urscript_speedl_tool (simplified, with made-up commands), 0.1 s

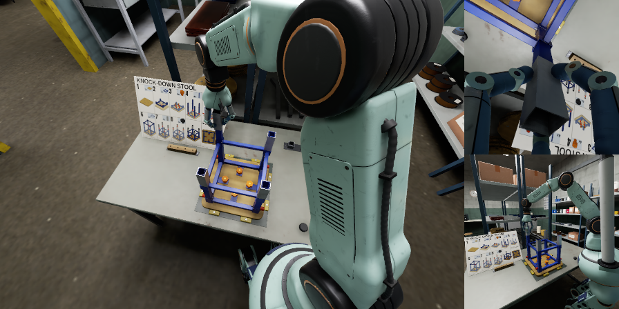R -51 469 457, -2 100 0, -97 -2 22, 26, tips 0 -19 145, 20 10 145, -20 10 145. Base. Camera 783, 0 84 55, 100 0 0

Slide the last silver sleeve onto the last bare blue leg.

speedl(in_tool([0.001, -0.002, 0.137, 0.00, 0.00, 0.00]), a=5)
rq_move(235)
set_thumb([0.000, 0.000, 0.000])
set_index([0.000, 0.000, 0.000])
set_middle([0.000, 0.000, 0.000])
set_base([0.000, 0.000, 0.00])
